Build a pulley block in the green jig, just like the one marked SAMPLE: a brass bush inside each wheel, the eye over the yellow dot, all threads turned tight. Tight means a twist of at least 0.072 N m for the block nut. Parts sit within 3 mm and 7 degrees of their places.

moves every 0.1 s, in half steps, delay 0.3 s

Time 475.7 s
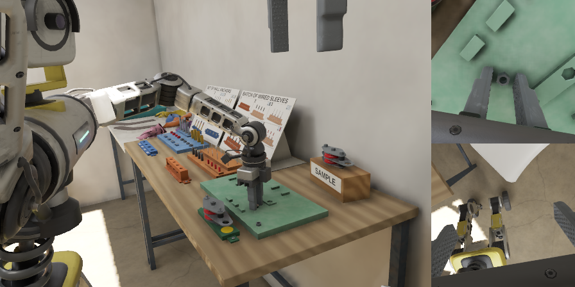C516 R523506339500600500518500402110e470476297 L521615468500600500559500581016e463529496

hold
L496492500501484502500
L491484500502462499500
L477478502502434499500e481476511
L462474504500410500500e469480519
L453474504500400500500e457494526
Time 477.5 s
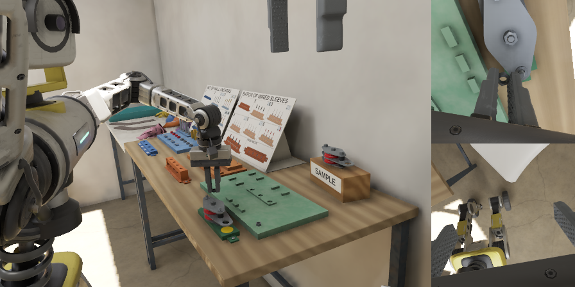C516 R523506340500600500518500402110e470476297 L490602471500600501400500504012e433527510

L497512499
hold
hold
hold
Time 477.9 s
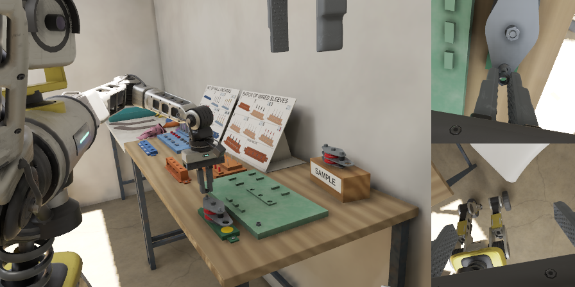C516 R523506340500600500518500402110e470476297 L486602471500600500408501461012e429529512

hold
L501502502
L501504502
L500506500
L502506499
L500506500
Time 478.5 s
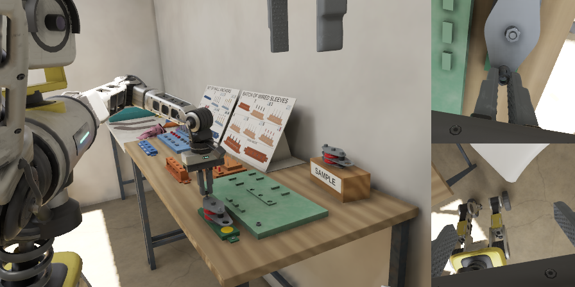C516 R523506339500600500518500402110e470476297 L486603471500600500408500461012e429529511

L500506500500508500500
L500504500498548501500e504494498
L501502502500592500500
L500502500500614500500
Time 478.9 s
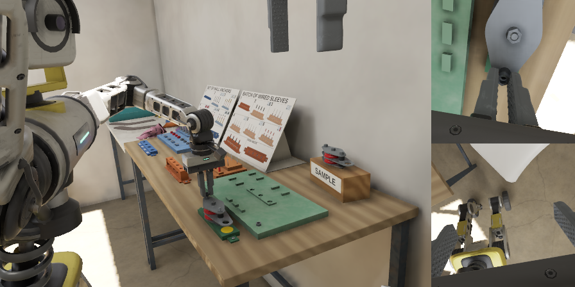C516 R523506339500600500518500402110e470476297 L486605471500600500408500461012e429529511

L500502500500618500500
L500502500500618500500e505496497
L500502500500618500500
L500502500500620500500
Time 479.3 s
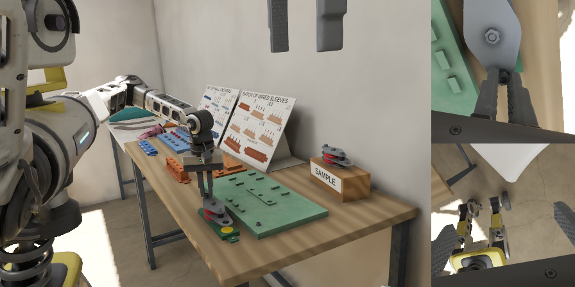C516 R523506339500600500518500402110e470476297 L486605471500600500401500516012e430529511

L500502500500620500500
L500502500501618502500e503496501
L500502500501618502500
L500502500498618501500
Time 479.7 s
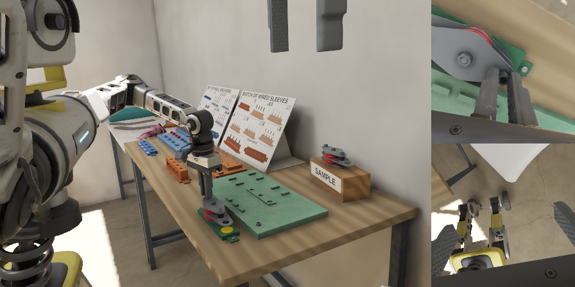C516 R523506339500600500518500402110e470476297 L486605471500600500440500580012e430529511

L501502502498618501500
L501502502500618500500
L500502500500618500500
L500502500500618500500
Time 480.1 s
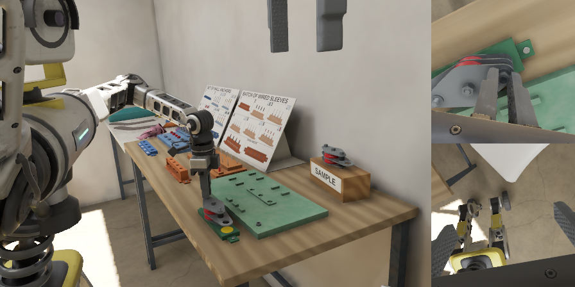C516 R523506339500600500518500402110e470475296 L486605471500600500533500594012e430528511

L500502500500618500500
L500502500500620500500
L501502502500620500500
L501502502500618500500e503494497
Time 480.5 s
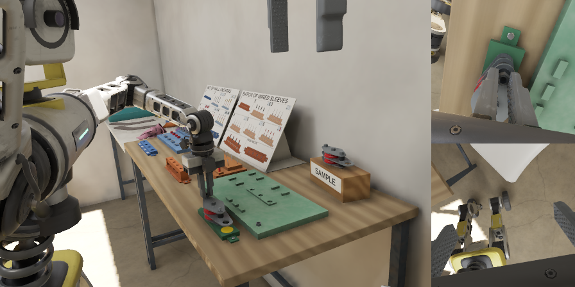C516 R523506339500600500518500402110e470475296 L486605471500600500593500536012e430529511

L501502502500618500500
L501502502501618502500
L500502500501618502500
L500502500500618500500
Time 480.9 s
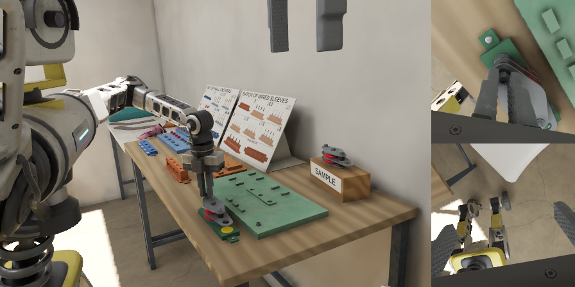C516 R523506339500600500518500402110e470476297 L486605471500600500587500451012e430529511

L501502502498610501500e500498500
L501502502498570501500
L500502500500528500500
hold
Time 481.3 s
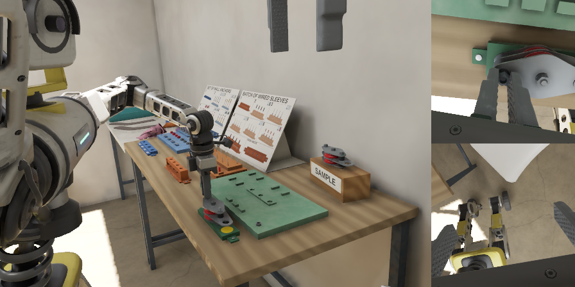C516 R523506339500600500518500402110e470476297 L486605471500600500519500402012e430530511

hold
L500502500500498500510
L500502500500498500508
L500500500500490500500
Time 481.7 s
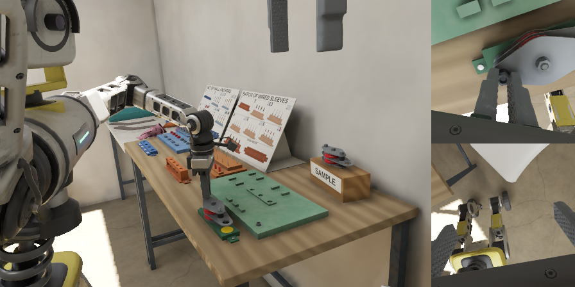C516 R523506339500600500518500402110e470476297 L486605471500600500487500401012e430529511

L500498500500450500500
L500498500502408499500e504496498
L500500500502386499500
L500500500500382500500
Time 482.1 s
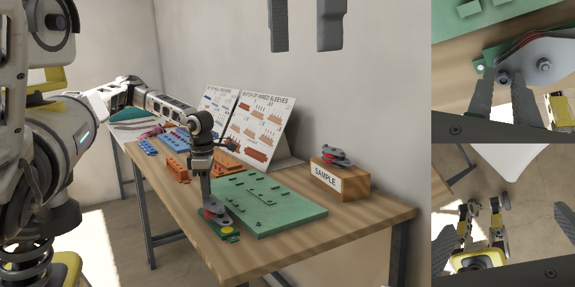C516 R523506340500600500518500402110e470476297 L486605471500600500490500401020e430529511

L498500501500382500500
L500498500501382497500e498498501
L500500500501382497500
L500500500500382500500
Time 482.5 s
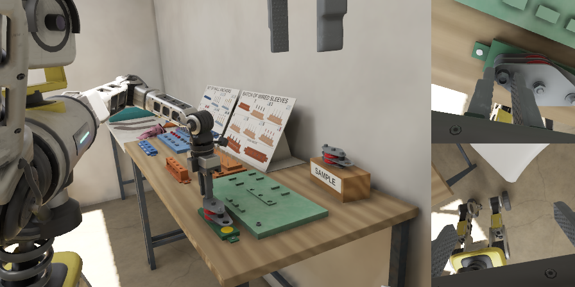C516 R523506339500600500518500402110e470476297 L486605471500600500561500421020e430529511

L500500500500382500500
L500500500500382500500e498498501
L502500499501382497500
L502498499501380497500
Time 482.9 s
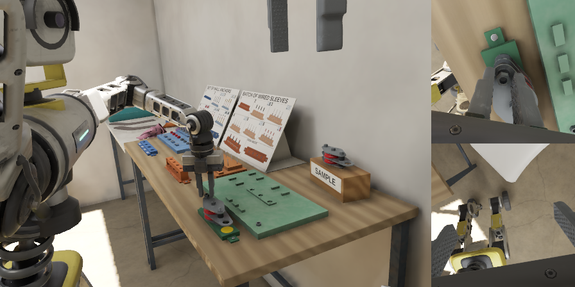C516 R523506339500600500518500402110e470476297 L486605471500600500600500495020e430529511

L500500500500380500500
L500500500500382500500e502498499
L500500500500382500500
L500498500502382499500
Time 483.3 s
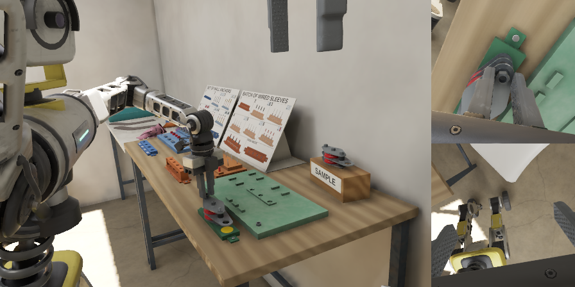C516 R523506339500600500518500402110e470476297 L486605471500600500568500574020e429530512

L500500500502382499500
L500500500500382500500e498498501
L500500500500382500500
L502500499502382499500
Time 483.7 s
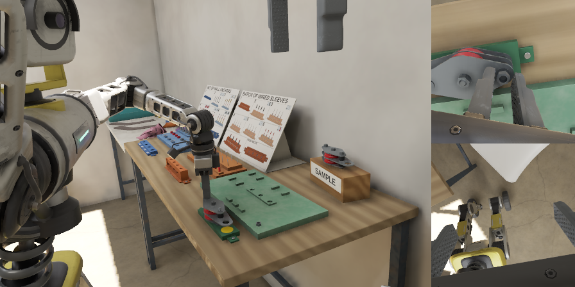C516 R523506339500600500518500402110e470476297 L486605471500600500487500599020e429530512

L500500500502382499500
L500500500501382497500e499498498
L498500501500380500500
L500498500500388500480
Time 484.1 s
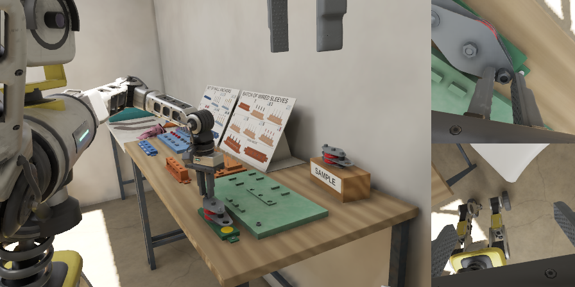C516 R523506340500600500518500402110e470476297 L486605471500600500416500554020e430530512

L500500500500430500500
L500500500500474500500
hold
L500500500500508500500
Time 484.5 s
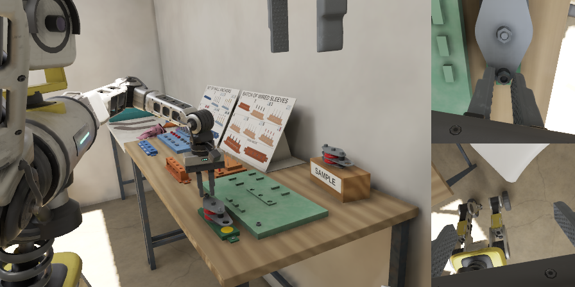C516 R523506340500600500518500402110e470476297 L486605471500600500404500472013e429531512

L500500500500550500500
L500500500500594500500e504494498
L500500500500614500500
L500500500500618500500
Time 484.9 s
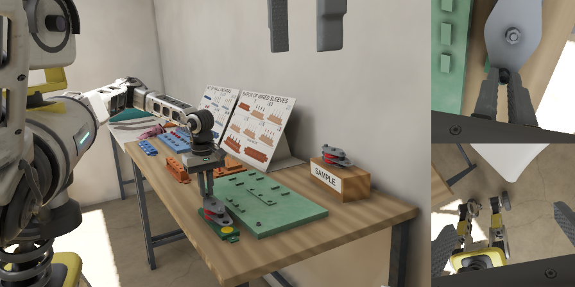C516 R523506340500600500518500402110e470476297 L486605471500600500407500463012e429531512

L500500500500618500500
L500500500500618500500
L500500500500618500500e502494499
L501500502501618502500
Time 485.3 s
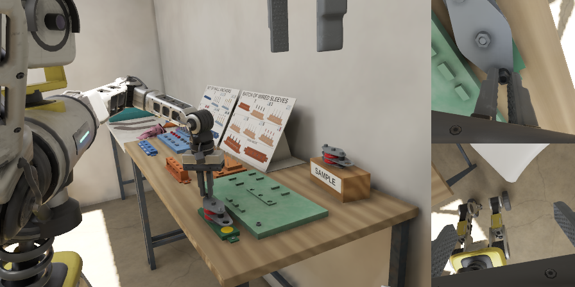C516 R523506339500600500518500402110e470476297 L486605471500600500404500527012e429530512

L501500502501618502500
L500500500500618500500
L500500500500618500500
L501502502500620500500e500494500
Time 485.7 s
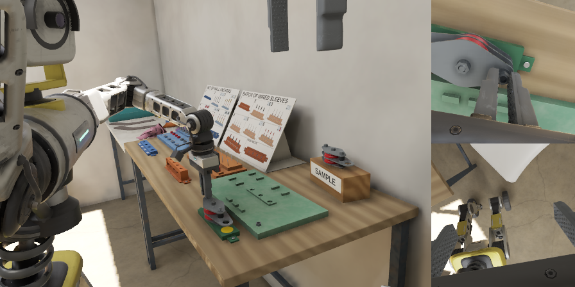C516 R523506340500600500518500402110e470475297 L486605471500600500469500595012e429530512

L501502502500620500500
L501500502500618500500
L501500502501618502500
L500500500501618502500
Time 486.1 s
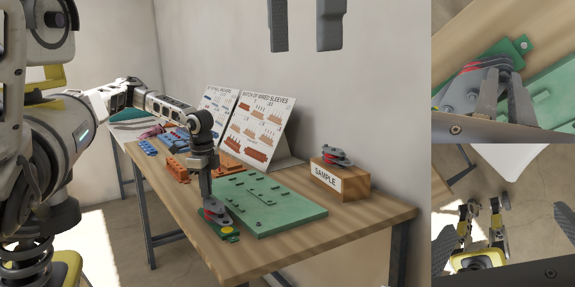C516 R523506339500600500518500402110e470475297 L486605471500600500543500590012e429530512

L500502500500618500500e500494500
L500500500500618500500
L501500502500618500500
L501502502500620500500
